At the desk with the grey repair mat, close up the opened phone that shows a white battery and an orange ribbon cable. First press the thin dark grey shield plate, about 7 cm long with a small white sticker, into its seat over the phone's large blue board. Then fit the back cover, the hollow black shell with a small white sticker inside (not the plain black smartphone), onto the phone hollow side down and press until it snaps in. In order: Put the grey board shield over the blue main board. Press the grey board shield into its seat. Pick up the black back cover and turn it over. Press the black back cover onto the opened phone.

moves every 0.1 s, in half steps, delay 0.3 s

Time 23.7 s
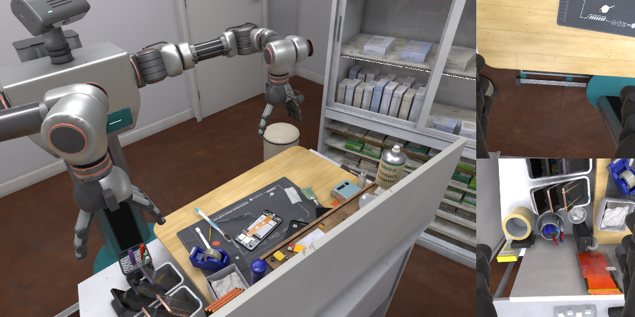C537 R442621354500600500578500562126t500425645i523574647m500574647r477574647e358577368 L529647488500600500422500437126t500576645i523426647m500426647r477426647e505602567

hold
B500504500
B500514500
B500528500
B500541500
B500551500
B500558500
B500561500
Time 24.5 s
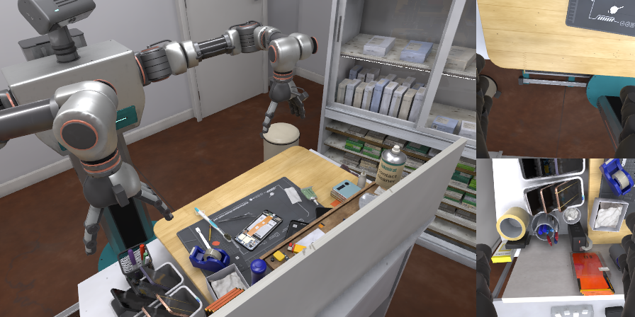C537 R449621360500600500578499562126t500425645i523574647m500574647r477574647e367577375 L536647494500600500422501437126t500576645i523426647m500426647r477426647e514602573

B500560500
B500556500
B500549500
B500539500
B500526500
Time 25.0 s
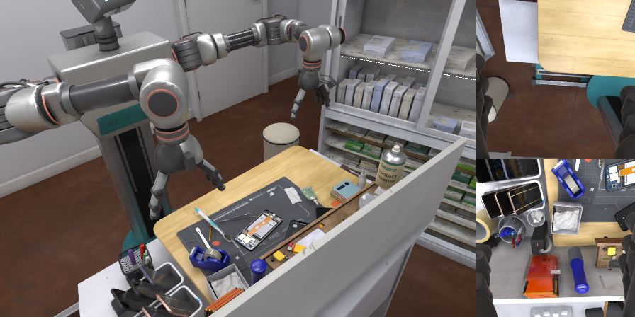C537 R475621381500600500578500562126t500425645i523574647m500574647r477574647e392577395 L562647515500600500422500437126t500576645i523426647m500426647r477426647e539602593

B500512500
hold
hold
hold
hold
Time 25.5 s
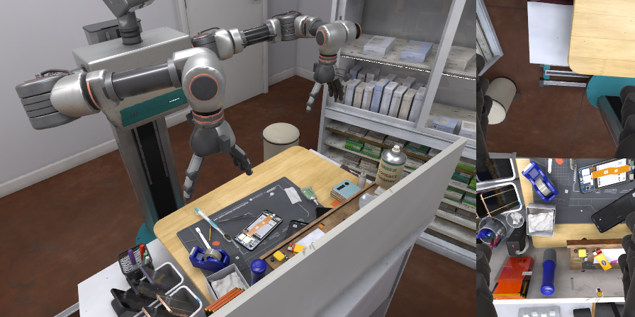C537 R485621389500600500578500562126t500425645i523574647m500574647r477574647e402577403 L572648523500600500422500437126t500576645i523426647m500426647r477426647e549602601

hold
hold
hold
hold
hold
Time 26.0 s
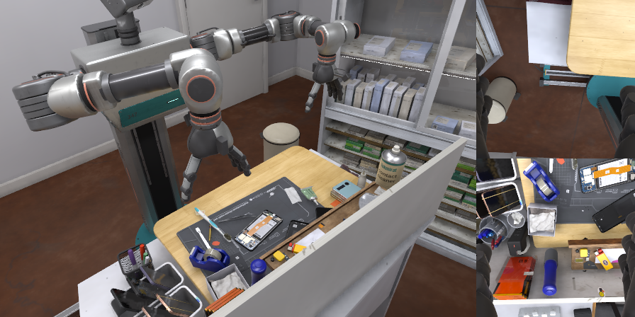C537 R485621388500600500578500563126t500425645i523574647m500574647r477574647e401577403 L572647522500600500422500437126t500576645i523426647m500426647r477426647e548602601

hold
Ri500503499r500503499
Ri500512495r500512495
Ri500518491r500518491
Ri500518490r500518490
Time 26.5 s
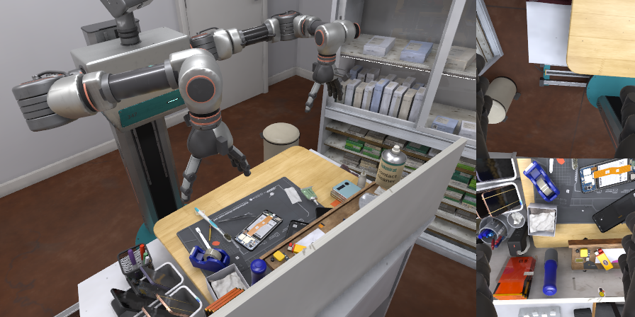C537 R485621388500600500578500562126t500425645i523574647m500574647r477574647e401577403 L572647522500600500422500437126t500576645i523426647m500426647r477426647e548602601

Ri500518487r500518487
Ri500513490r500513490
hold
Ri500504496r500504496
Rt500501500i500502498m500499500r500502498 Lt500499500i500501500m500501500r500501500
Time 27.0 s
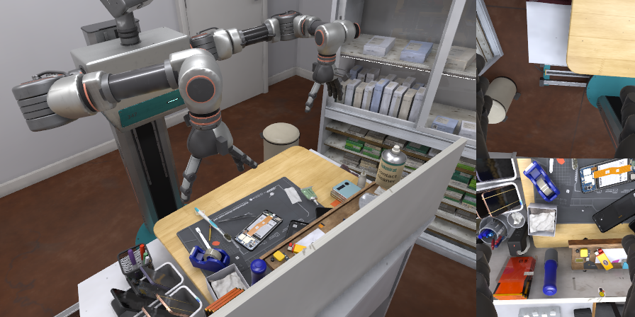C537 R485621388500600500578500562126t500424645i523598633m500574647r477598633e401577403 L572647522500600500422500437126t500576645i523426647m500426647r477426647e548602601

R500506502500496500500t500507500m500494500 L497502494500496500500t500493500i500507500m500507500r500507500
R502516504500488500500t500512500m500488500 L493504487500488500500t500488500i500512500m500512500r500512500
R503532508500476500500t500511500m500489500 L486506473500476500500t500489500i500511500m500511500r500511500
R505548512500466500500t500510499m500490499 L480508460500466500500t500491500i500511500m500511500r500511500
R505558514502460500500t500508499m500489499 L476512452500458500500t500493500i500511500m500511500r500511500
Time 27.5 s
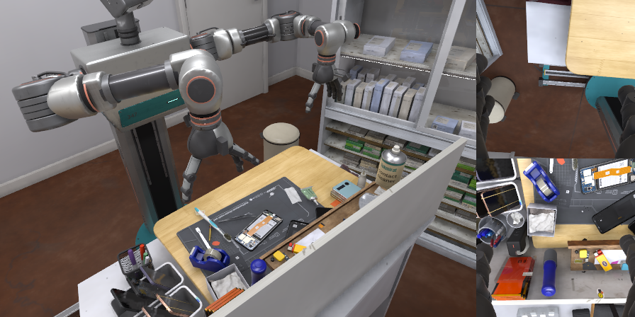C537 R485623389500600500575500566119t500430646i523602630m500567647r477602630e401578402 L571648521500600500425500434119t500570645i523433647m500433647r477433647e549601600

R505560514502456500500t500506500m500489500 L473514448500454500500t500494500i500511500m500511500r500511500
R505562516500456500500t500506500m500488500e499528492 L471514446500454500500t500494500i500511500m500511500r500511500
R506562518500456500500t500507500m500487500 L471512448500454500500t500493500i500511500m500511500r500511500
R505560516500456500500t500508500m500488500 L471512448500452500500t500492499i500510500m500510500r500510500
R505560516502456500500t500509500m500488500 L473512448498452500500t500491499i500504500m500504500r500504500
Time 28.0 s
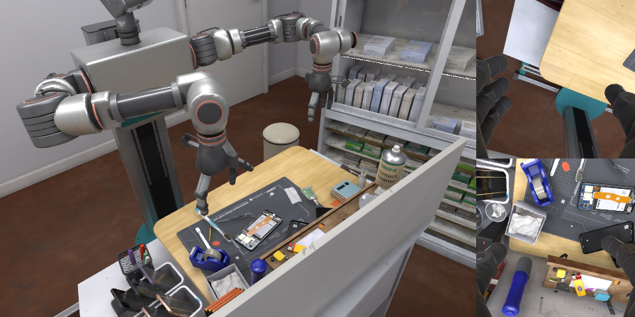C537 R486638392500600501546500589091t500442645i523602630m500550647r477602630e401586400 L564651508500600500455500411091t500558646i523450647m500450647r477450647e552600590

R505562516502456498500t500509500m500495500 L473514448498454500500t500490500i500504500m500504500r500504500e508490457
R505562516500456498500t500509500m500495500 L471514448500454500500t500490500
R505560516500456500500t500509500m500497500 L471512446500454500500t500495500i500505499m500505499r500505499
R505560516500456500500t500509500m500497500e506530499 L473512446498452500500t500502500i500501500m500501500r500501500
R506562518500456500500t500509500e508528501 L473514448498452500500t500498500
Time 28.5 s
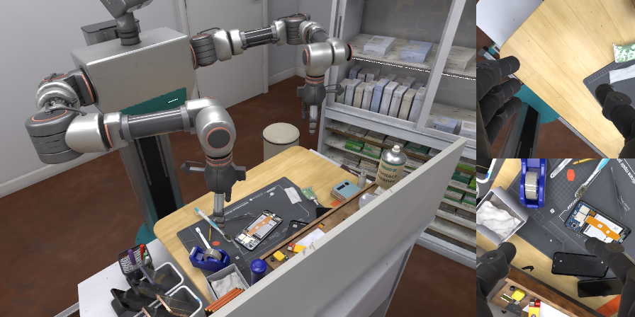C537 R488655397500600501506499600066t500453645i523602630m500537647r477602630e402596398 L556654494500600500498500400071t500547645i523459647m500459647r477459647e555598577

R506562518500456500500t500506499i500499501m500488498r500499501e504528502 L471514448500454500500t500488499i500505500m500505500r500505500
R507560511502462500500t500500499i500501499m500499500r500501499 L471512448500454500500t500500499i500499500m500499500r500499500
R508558501502468498500t500502500m500502500 L473512446500454500500t500498500i500499500m500499500r500499500
R511558491500480498500t500502500i500501499m500505501r500501499 L473514448500454500500t500502500
R514556479500490500500 L473512448498454500500
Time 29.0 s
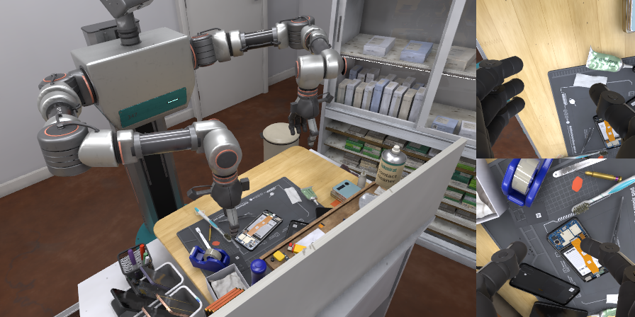C537 R490671401499600501466498594048t500462645i523602630m500529646r477602630e405604399 L549658479500600500541500409060t500540645i523462647m500462647r477462647e556597562

R514554473 L471512448498454500500
R514550471 L471512448500452500500
R512542475 L473512448500454500500
R510534481 L476512450498458500500
R507524487 L479510462498466500500
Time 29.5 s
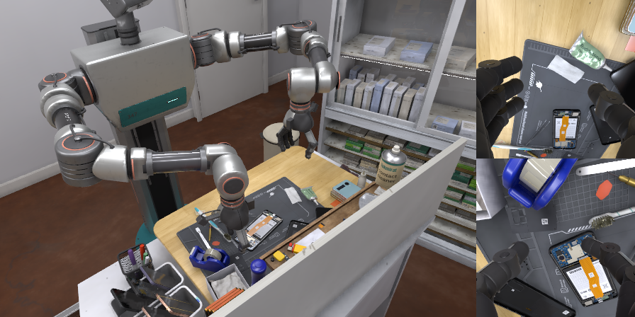C537 R493686395499600502456498590052t500464645i523603629m500533647r477603629e409614401 L541661465500600500576500435064t500542645i523460647m500460647r477460647e555598547

R505514492 L486506475500476500500
R502506498 L493504487500488500500
R500502500
hold
hold
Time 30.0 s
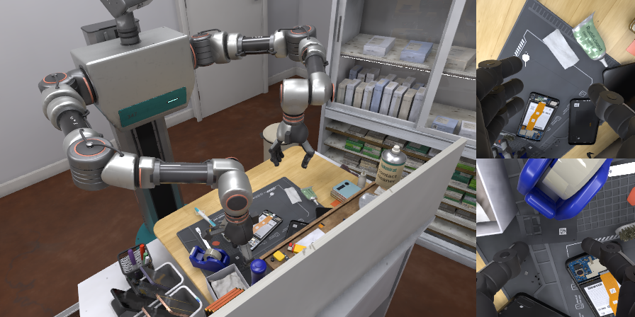C537 R495692392499600502456498590052t500464645i523603629m500534647r477603629e412618403 L536664456500600500591500459064t500542645i523460647m500460647r477460647e553598537

R500500498
R502504498
R504508498500502500500
R502510498
R502510498
R500510498
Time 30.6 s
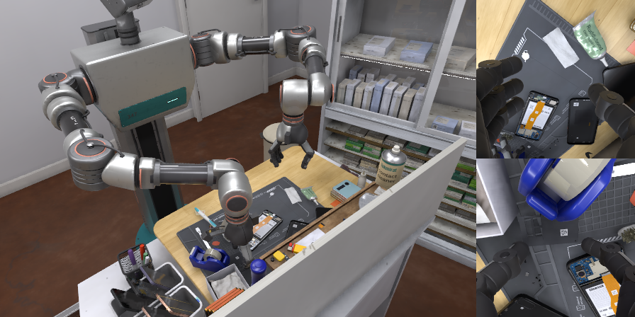C537 R495693392499600502457498590052t500464645i523603629m500534647r477603629e412618404 L536664456500600500591500459064t500542645i523460647m500460647r477460647e553599537

R500510500
R500512500
R500512500
R498512500e500498500
R500500500500500500500
